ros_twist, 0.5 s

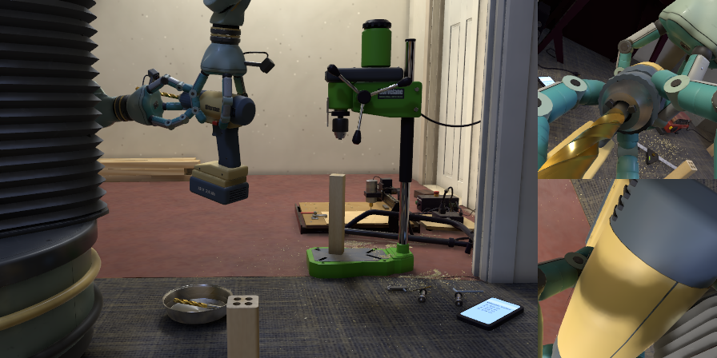R 502 -171 421, 3 16 -99, -100 -2 -4, 56, tips 0 -31 148, 33 22 147, -28 25 147. L 501 -75 454, 46 -88 8, -42 -13 90, 35, tips 0 28 146, 17 -16 144, -23 -13 144. Camera -153 -961 458, 70 70 -16, 70 -71 -1

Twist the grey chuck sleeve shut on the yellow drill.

right_twist: {linear: {x: 0.000, y: 0.000, z: 0.000}, angular: {x: 0.00, y: 0.00, z: 0.00}}
right_gripper: {position: 0.041}
right_thumb: {thumb_x: 0.000, thumb_y: 0.000, thumb_z: 0.000}
right_index: {index_x: 0.000, index_y: 0.000, index_z: 0.000}
right_middle: {middle_x: 0.000, middle_y: 0.000, middle_z: 0.000}
left_twist: {linear: {x: 0.001, y: 0.000, z: 0.001}, angular: {x: 0.00, y: -0.13, z: -0.02}}
left_gripper: {position: 0.021}
left_thumb: {thumb_x: 0.000, thumb_y: 0.000, thumb_z: 0.000}
left_index: {index_x: 0.000, index_y: 0.000, index_z: 0.000}
left_middle: {middle_x: 0.000, middle_y: 0.000, middle_z: 0.000}
